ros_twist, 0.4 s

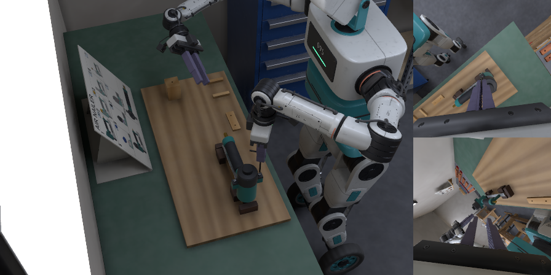R 510 -99 252, -15 94 -31, -70 -32 -63, 26. L 434 264 255, 0 0 -100, 52 86 -1, 3. Base. Camera 817 1167 1487, -16 -63 -76, -96 27 -3

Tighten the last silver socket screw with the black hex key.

right_twist: {linear: {x: 0.000, y: 0.000, z: 0.000}, angular: {x: 0.00, y: 0.00, z: 0.00}}
right_gripper: {position: 0.026}
left_twist: {linear: {x: 0.000, y: -0.002, z: 0.004}, angular: {x: 0.01, y: 0.00, z: 0.81}}
left_gripper: {position: 0.004}
cmd_vel: {linear: {x: 0.000, y: 0.000}, angular: {z: 0.000}}
